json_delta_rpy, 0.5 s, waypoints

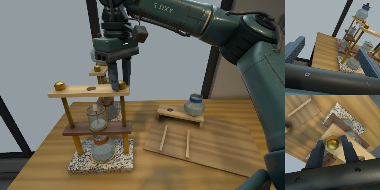R 456 -159 306, 0 0 -100, -45 89 0, 36. L 399 275 269, 84 -54 -7, -52 -84 16, 110. Base. Head -28 29. Camera 110 -43 463, 78 -41 -48, -47 -88 0

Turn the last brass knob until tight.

{"right": {"rotation": {"roll": 0.1, "pitch": 0.0, "yaw": 0.2}, "grip": 0.22}, "left": {"position": {"x": -0.2, "y": 0.1, "z": 0.2}}, "head": {"pan": 0.1, "tilt": 0.0}}
